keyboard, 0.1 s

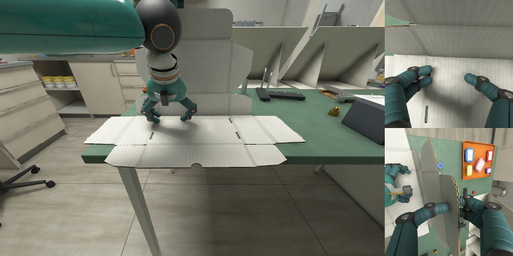R -43 -37 451, -1 91 41, 1 -41 91, 1, tips 0 -9 129, 12 9 131, -12 9 131. L -64 190 365, -5 90 43, 100 5 1, 58, tips 0 37 135, 12 -38 139, -12 -38 138. Base. Head 0 32. Camera 203, 0 52 85, 100 0 0

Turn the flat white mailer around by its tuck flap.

R> w2 i1 x1 thumb 0 -3 1 index 0 4 3 middle 0 4 3 L> f1 z7
